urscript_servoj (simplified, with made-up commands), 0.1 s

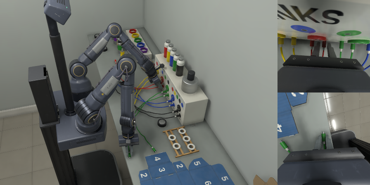R joints -22 47 -57 140 -67 -5 146, 249 -347 14, -4 -25 -97, -99 16 0, 12. L joints 1 52 11 92 -78 29 67, 613 138 59, 47 0 -88, -1 -100 0, 24. Torso joints 585. Base. Camera 19 -1293 1301, 22 73 -65, 96 -29 0
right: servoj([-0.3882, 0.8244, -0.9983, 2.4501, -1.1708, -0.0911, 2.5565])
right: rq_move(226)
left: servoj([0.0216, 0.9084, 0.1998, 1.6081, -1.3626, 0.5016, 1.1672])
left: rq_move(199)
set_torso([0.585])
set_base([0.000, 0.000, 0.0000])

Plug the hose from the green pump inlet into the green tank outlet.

right: servoj([-0.3947, 0.7935, -0.9708, 2.4495, -1.1802, -0.0496, 2.5592])
right: rq_move(255)
left: servoj([0.0205, 0.8899, 0.2017, 1.6277, -1.3594, 0.5047, 1.1696])
set_base([0.000, 0.000, -0.0001])
